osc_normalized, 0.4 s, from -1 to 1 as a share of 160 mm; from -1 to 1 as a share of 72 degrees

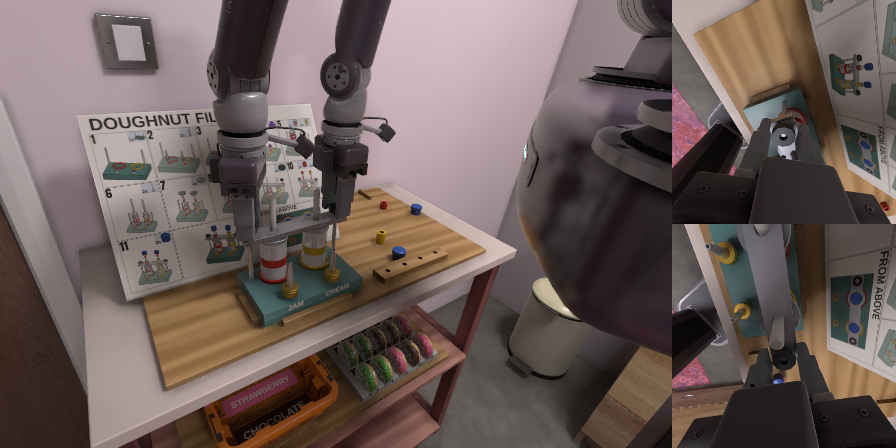R 428 -129 157, 0 0 -100, 92 -40 0, 32. L 500 24 156, 0 0 -100, 54 -84 0, 32. Base. Camera 148 371 438, 42 -76 -49, -85 -52 7

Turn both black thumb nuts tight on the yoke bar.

[0.001, 0.002, 0.001, -0.003, -0.003, 0.633, 0.31, 0.000, -0.001, 0.002, -0.003, -0.005, 0.660, 0.32, 0.000, 0.000, 0.000]
